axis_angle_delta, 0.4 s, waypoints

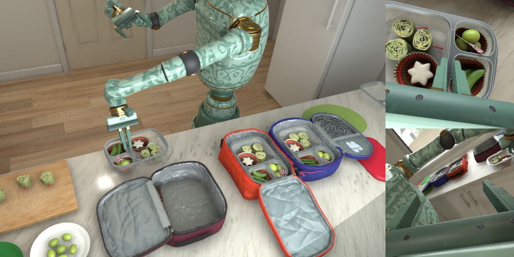R 446 -94 264, -28 96 -7, 90 24 -36, 110. L 631 422 57, -2 54 -84, 100 4 0, 10. Camera 788 1322 974, -32 -67 -67, -92 38 6

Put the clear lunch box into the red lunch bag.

right position: 0.0 0.0 0.0
left position: -1.4 3.3 8.1; rotation: 0.00 0.00 -1.00 8.9; gripper: 0.0
